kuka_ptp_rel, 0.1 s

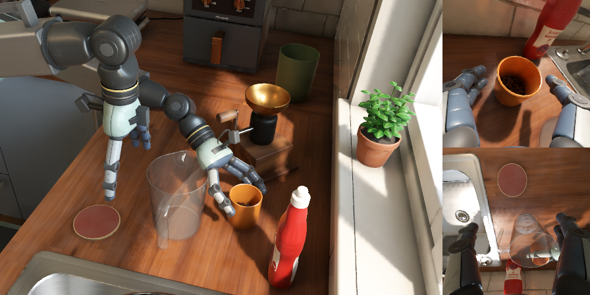R joints 0 104 231 0 -104 -90, 682 -170 172, 0 0 -100, 0 100 0, 126, tips 0 -75 146, 12 74 147, -12 74 147. L joints -11 83 269 40 -30 60, 900 -76 53, 73 -47 -49, -40 -88 25, 100, tips 0 59 145, 12 -58 147, -12 -58 147. Torso joints 661. Camera 945 -722 693, -13 78 -62, 97 22 7

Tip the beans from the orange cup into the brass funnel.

L: GRIP(100.3)
